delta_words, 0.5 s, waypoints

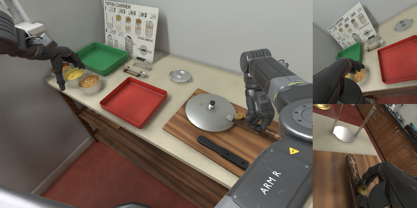R 328 496 335, 0 100 0, 17 0 -99, 24, tips 15 27 124, 23 66 125, 7 66 125, -10 40 66, -21 39 60. L -310 316 429, 0 100 0, -22 0 -97, 96, tips 15 12 123, 21 -106 124, 4 -106 125, -13 -107 122, -28 -104 102. Base. Camera 1368, -5 75 67, 100 7 0

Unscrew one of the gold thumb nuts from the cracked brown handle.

R right 1 ccw 20 close 20t501512497i499495499m499495498r500500498l501500498 L right 0 tipaway 0 B500500500
